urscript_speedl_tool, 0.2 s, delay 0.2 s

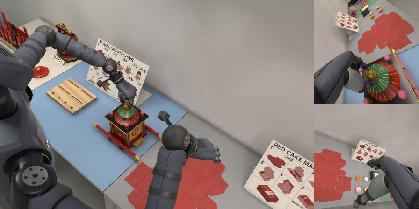R 169 803 511, 0 100 0, 89 0 45, 96, tips 15 -12 123, 21 106 124, 4 106 125, -13 107 122, -28 104 102. L -94 1098 1016, 0 100 0, -86 0 51, 11, tips 16 -29 124, 16 -65 125, 7 -45 63, -10 -43 56, -22 -42 51. Camera 1353, 4 73 68, 100 -6 0

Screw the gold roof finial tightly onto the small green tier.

speedl(in_tool([0.000, 0.000, 0.000, 0.00, 0.00, 0.00]), a=5) # right
rq_move(0) # right
set_thumb([0.000, 0.000, 0.000]) # right
set_index([0.000, 0.000, 0.000]) # right
set_middle([0.000, 0.000, 0.000]) # right
set_ring([0.000, 0.000, 0.000]) # right
set_little([0.000, 0.000, 0.000]) # right
speedl(in_tool([0.000, 0.000, -0.003, 0.00, 0.01, 0.55]), a=5) # left
rq_move(255) # left
set_thumb([0.000, 0.000, 0.000]) # left
set_index([0.000, 0.000, 0.000]) # left
set_middle([0.000, 0.000, 0.000]) # left
set_ring([0.000, 0.000, 0.000]) # left
set_little([0.000, 0.000, 0.000]) # left
